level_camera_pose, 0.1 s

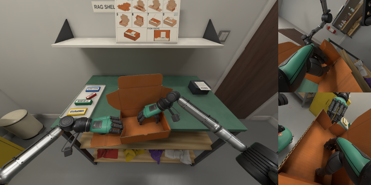R 57 485 315, -1 100 4, -100 -1 -7, 81, tips 15 -3 124, 21 93 125, 4 93 125, -12 95 122, -27 95 107. L -108 460 245, 54 80 27, -84 52 14, 13, tips 15 -33 124, 21 -61 125, 4 -60 125, -13 -62 121, -28 -64 110. Base. Head 0 33. Camera 1321, 0 63 78, 100 0 0
R514621329499600504400499493081t500500500i500500500m500500500r500500500l500500500 L473615311554580527416552514013t500500500i500500500m500500500r500500500l500500500 B500500500 E500500

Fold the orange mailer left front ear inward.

R514625329498600503400498493079t499503500i499500500m500501500l500501500 L479615311555582516416553514014i500499500m500499500l500500499
